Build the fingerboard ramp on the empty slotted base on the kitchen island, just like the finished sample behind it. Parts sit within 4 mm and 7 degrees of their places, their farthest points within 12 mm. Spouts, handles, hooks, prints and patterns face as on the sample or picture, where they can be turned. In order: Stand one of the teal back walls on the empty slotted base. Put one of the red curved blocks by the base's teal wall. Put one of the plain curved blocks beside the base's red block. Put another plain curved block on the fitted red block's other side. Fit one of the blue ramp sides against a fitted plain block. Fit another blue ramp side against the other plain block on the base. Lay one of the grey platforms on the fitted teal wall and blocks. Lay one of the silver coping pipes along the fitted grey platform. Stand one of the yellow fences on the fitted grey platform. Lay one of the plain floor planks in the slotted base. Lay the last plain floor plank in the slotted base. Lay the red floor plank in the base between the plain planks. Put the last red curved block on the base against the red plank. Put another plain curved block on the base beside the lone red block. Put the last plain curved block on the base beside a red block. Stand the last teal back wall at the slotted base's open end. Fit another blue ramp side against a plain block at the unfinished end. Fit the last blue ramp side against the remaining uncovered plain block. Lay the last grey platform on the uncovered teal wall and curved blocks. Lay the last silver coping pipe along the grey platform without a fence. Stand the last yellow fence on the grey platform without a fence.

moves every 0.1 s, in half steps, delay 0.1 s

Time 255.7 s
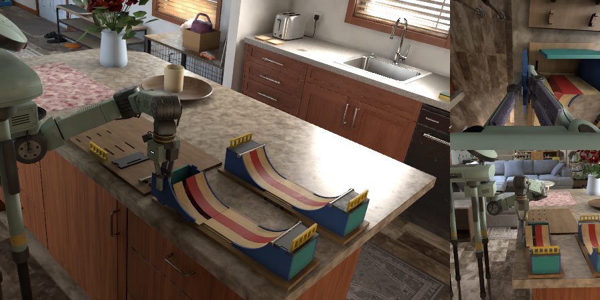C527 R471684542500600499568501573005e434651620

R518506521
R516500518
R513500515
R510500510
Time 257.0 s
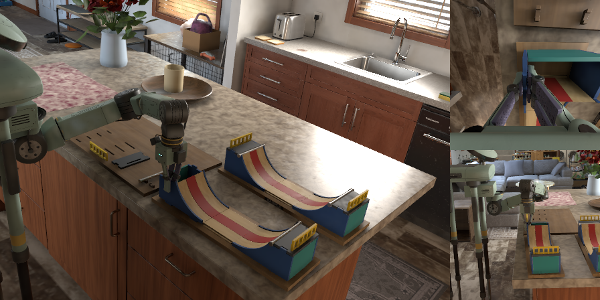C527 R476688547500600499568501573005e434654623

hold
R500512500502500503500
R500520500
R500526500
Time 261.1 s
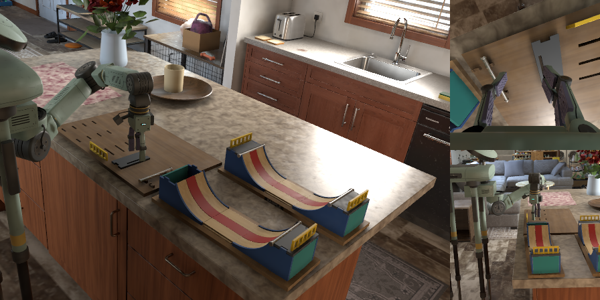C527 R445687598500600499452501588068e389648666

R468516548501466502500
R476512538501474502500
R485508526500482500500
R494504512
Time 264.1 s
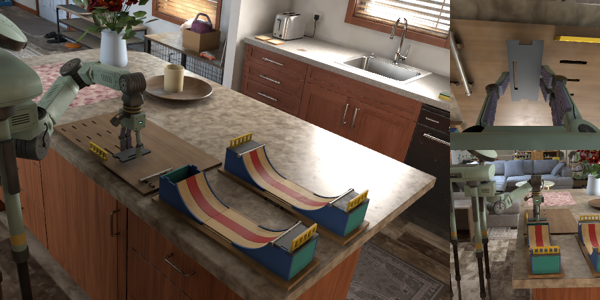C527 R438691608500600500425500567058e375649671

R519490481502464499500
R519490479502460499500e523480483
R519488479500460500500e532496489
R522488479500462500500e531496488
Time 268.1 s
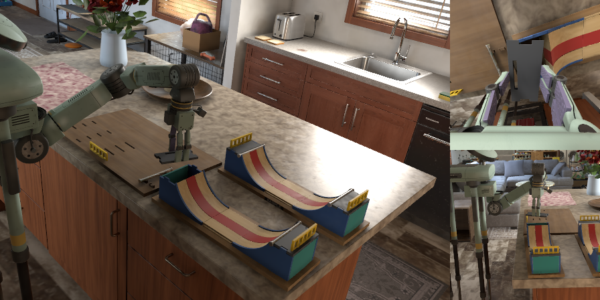C527 R480667564497600498553500415058e422636628

R517492483500466500500e513502478
R514500485499472498500e518516487
R510520490500480500500e516522498
R506540495500488500500
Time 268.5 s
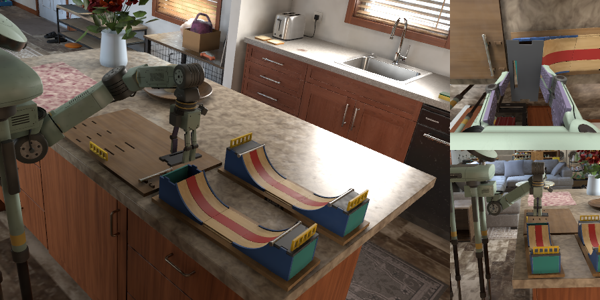C527 R483665561497600497569500428058e425636623

R503544498
R502538499
R500520500
R500508500
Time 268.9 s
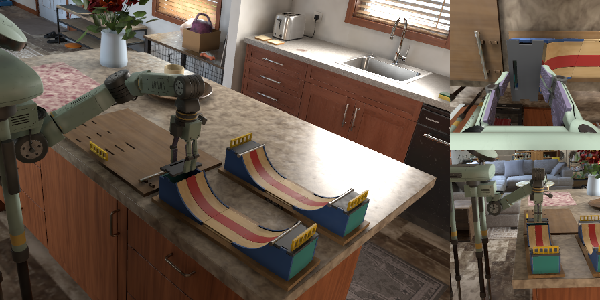C527 R484674560497600497573500432058e426640625

hold
hold
R497506500
R496512501
R497512502
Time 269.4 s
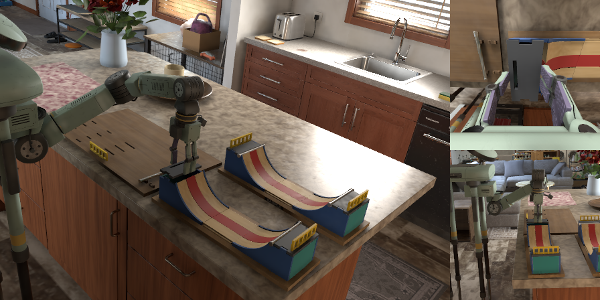C527 R484675560498600497573500432058e426640625

R501508504
R501506502502498499500
R500506500503498498500
R500504500505498496500
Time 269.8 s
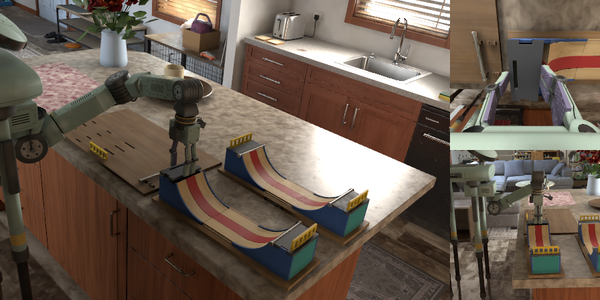C527 R484677561499600498573499432058e426641626

R498504501
R497502500502500499500
R497500500502500499510
R498500501503500500507
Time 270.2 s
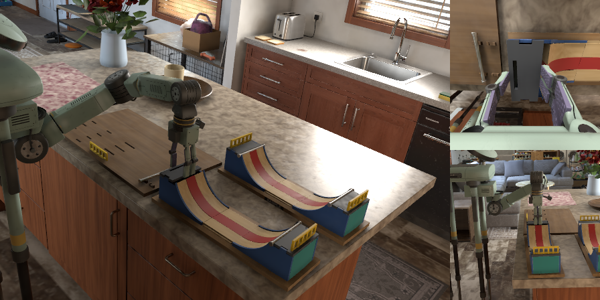C527 R484678560501600499574499432058e426640626

hold
hold
hold
hold
R498488501
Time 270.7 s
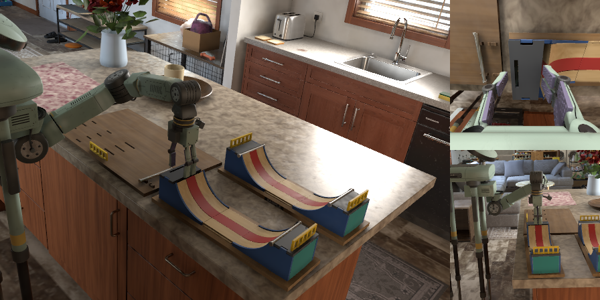C527 R484678561500600500574500432065e426640626

R495478506500500500460
R481476519500502500460
R466484535500502500460
R451494555500504500461
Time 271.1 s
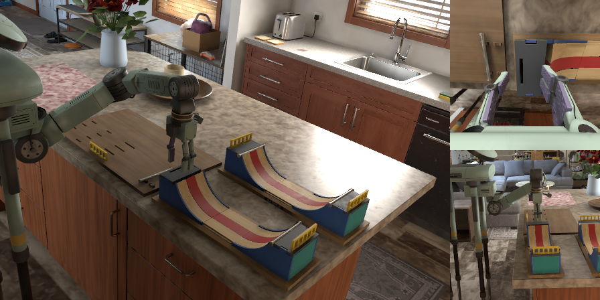C527 R481674563500600500573500432057e424639627

R439504569
R433508574498504501500
R435512570500504503500e444516576
R450520554e460522557
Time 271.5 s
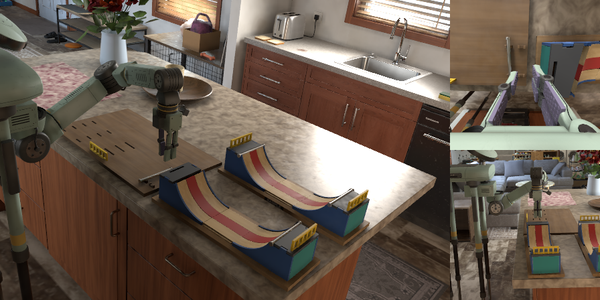C527 R469674577501600500571499430023e414638642

R466536538501502502500
R483554520
R493568508
R500560500
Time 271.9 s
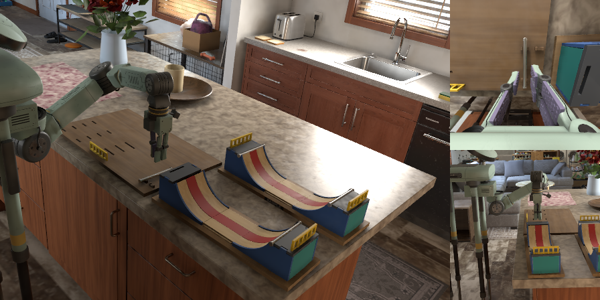C527 R462683584501600500570499429022e407643652

R502540499
R500518500
R500506500
hold
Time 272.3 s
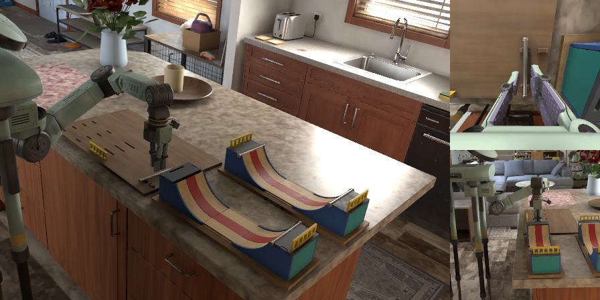C527 R462690584500600500570500429022e407646653

hold
R500512500
R499526498
R499534498
R500532500
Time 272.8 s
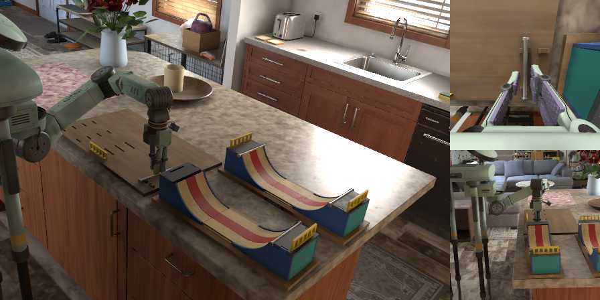C527 R462694584500600500570500429022e408647654

R500520500
R500508500
hold
R500500500500500500478
hold
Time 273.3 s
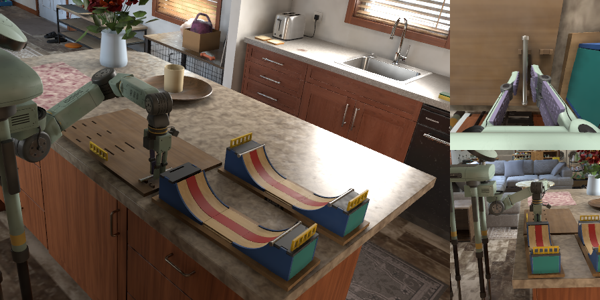C527 R462697584500600500570500429022e408649655

hold
hold
hold
hold
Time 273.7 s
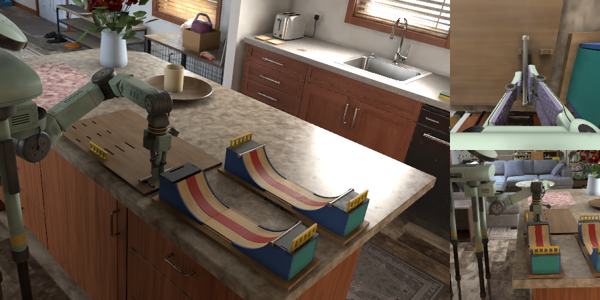C527 R462697584500600500570500429009e408649655

hold
hold
hold
hold
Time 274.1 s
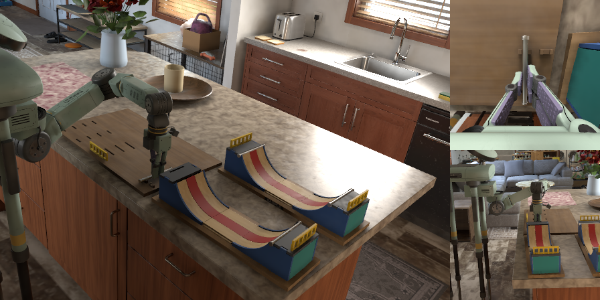C527 R462697584500600500570500429009e408649655

R500486500
R500468500
R502440499
R505418496e503470480
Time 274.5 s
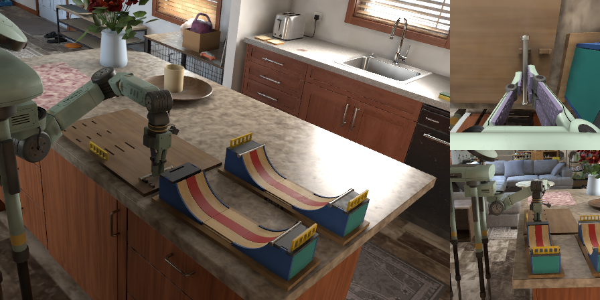C527 R462694584500600500570500429008e408648654

R514410485
R528414470500498500500
R548438447
R565464433500498500500
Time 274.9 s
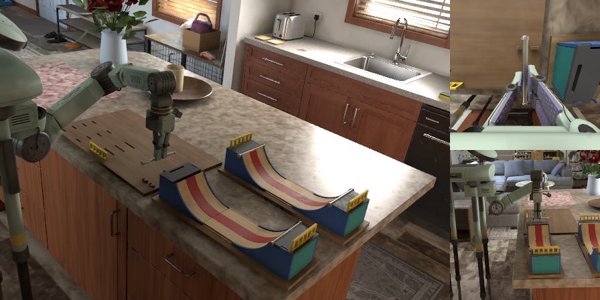C527 R465677581500600500571500429008e410641648

R575486423500496500500
R578498420
R573506424
R566510434500498497500
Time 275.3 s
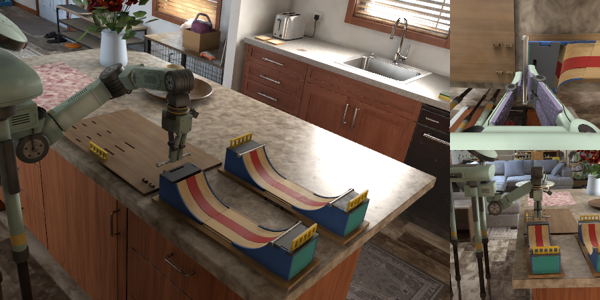C527 R479672566499600500572501431008e422637630

R547514453
R530516470
R513512488499498498500
hold
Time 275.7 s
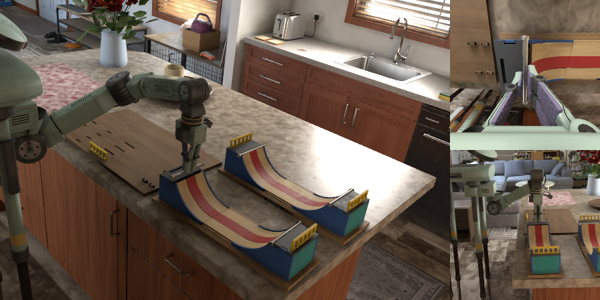C527 R490674555499600501573501432008e429639617

hold
hold
hold
R502508499
R502514499
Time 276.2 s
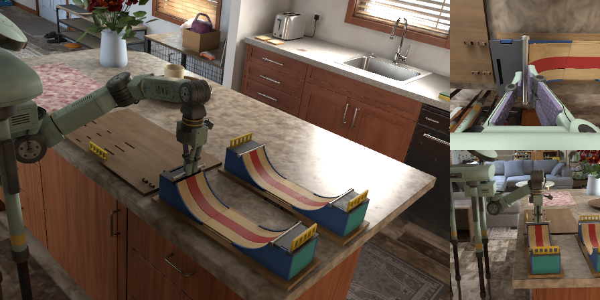C527 R490675555500600500573500432008e429639617

R502514499
R502510499
R500506500
R500504500500500500510
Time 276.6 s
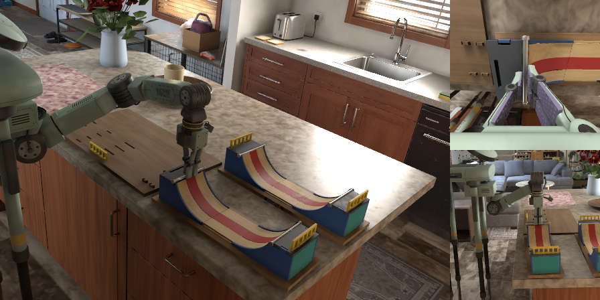C527 R490677554500600500573500432008e430640617

R500500500500500500507
hold
R500500500
hold
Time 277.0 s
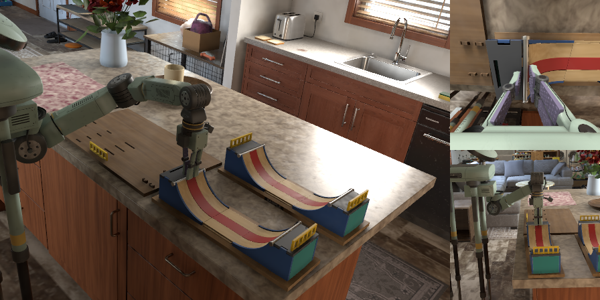C527 R490678554500600500573500432016e430640617

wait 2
R498486501500502500500e502502499
R495474504500504500500
R482468513500510500500
R466472525500518500505
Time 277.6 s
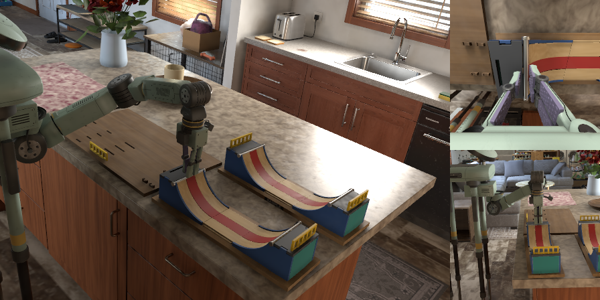C527 R490675555500600500573500431016e430640617

R448486538500528500500
R437500546500534500500
R432510550500538500500
R431512551501538502500
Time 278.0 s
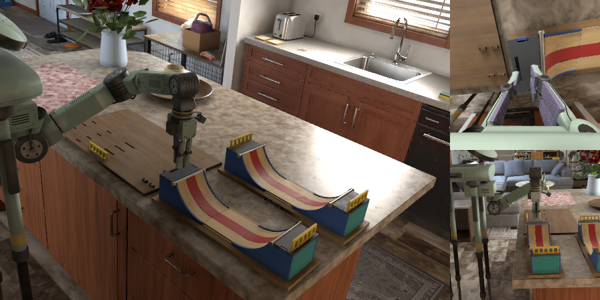C527 R481672562501600500559500419021e424639627

R431514551501538502500
R432514550500538503500
R431514551500540503500
R431512551501538502500e464534559
